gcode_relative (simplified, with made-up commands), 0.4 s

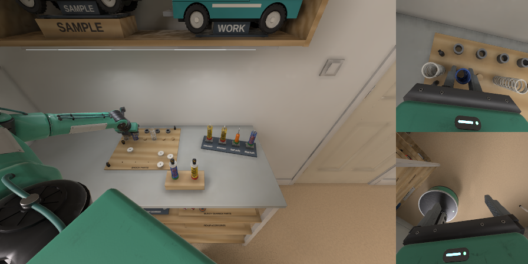R 413 -428 145, 0 0 -100, 0 -100 0, 110. L 504 719 54, 42 26 -87, 53 -85 0, 29. Base. Head 31 41. Camera 125 44 660, 64 38 -66, 51 -86 0

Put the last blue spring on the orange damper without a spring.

T2 G91 G1 X-0.1 Y0.2 Z8.0 A0.0 B0.0 C0.0 S0.0
